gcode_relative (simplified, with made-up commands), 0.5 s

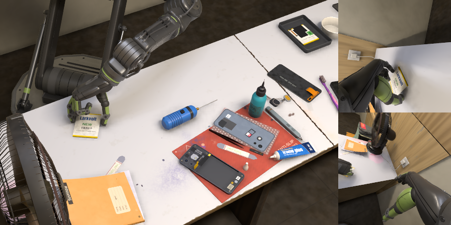R 425 28 303, 0 0 -100, 100 0 0, 96, tips 15 -12 123, 21 106 124, 4 106 125, -13 107 122, -28 104 102. L 517 282 12, 46 10 -88, -20 98 0, 47, tips 14 -4 123, 15 -87 122, 6 -44 74, -10 -40 66, -22 -39 60. Camera 1325 641 1065, -65 -11 -76, -24 97 6

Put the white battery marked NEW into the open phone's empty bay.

T1 G91 G1 X0.4 Y0.1 Z-0.2
T2 G91 G1 X5.2 Y1.1 Z-9.5 A0.0 B0.0 C0.0 S21.9
T2 M100 (thumb) 0.4 -7.4 -10.8
T2 M100 (index) 1.0 8.1 -10.9
